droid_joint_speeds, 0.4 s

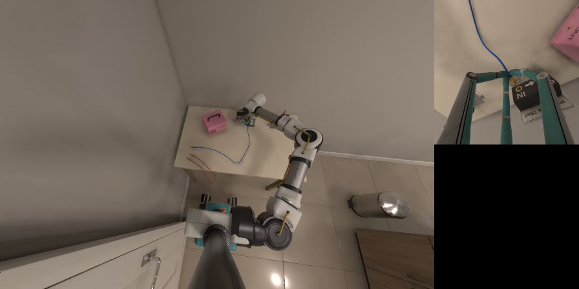R joints 103 27 -115 80 100 -69 19, 708 -165 122, 8 0 -100, 86 51 7, 2, tips 0 -4 198, 10 8 199, -4 1 197. Torso joints 371. Camera 63 1 1074, 43 5 -90, 11 -99 0

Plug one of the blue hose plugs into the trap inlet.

[-0.02, -0.02, 0.01, -0.04, -0.05, 0.05, -0.05, 0.93, 0.000, 0.000, 0.000, 0.000, 0.000, 0.000, 0.000, 0.000, 0.000, 0.000]
